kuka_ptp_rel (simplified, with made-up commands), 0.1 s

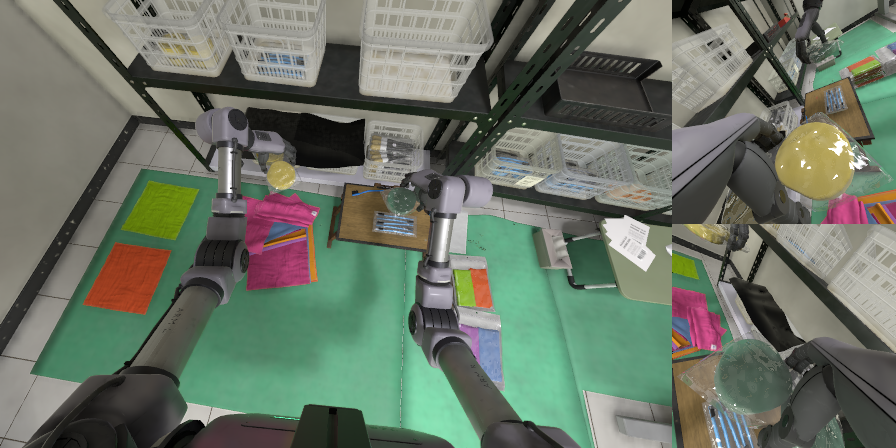R joints 24 0 97 18 -86 -26, 584 -214 476, 2 1 -100, 87 50 2, 72, tips 16 1 124, 24 87 125, 5 88 126, -14 83 122, -36 83 109. L joints 44 6 70 39 -94 -56, 644 223 511, 2 -3 -100, -46 88 -3, 74, tips 15 2 124, 24 -87 125, 5 -87 125, -14 -83 122, -36 -83 109. Torso joints 37. Base. Camera 216 4 1125, 36 3 -93, 8 -100 0

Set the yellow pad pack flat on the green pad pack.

R: PTP_REL {A1 -1.18, A2 -1.14, A3 -1.91, A4 -3.54, A5 4.05, A6 2.60}
R: GRIP(57.4)
L: PTP_REL {A1 -1.43, A2 -0.28, A3 1.60, A4 -1.75, A5 1.66, A6 3.47}
L: GRIP(58.7)
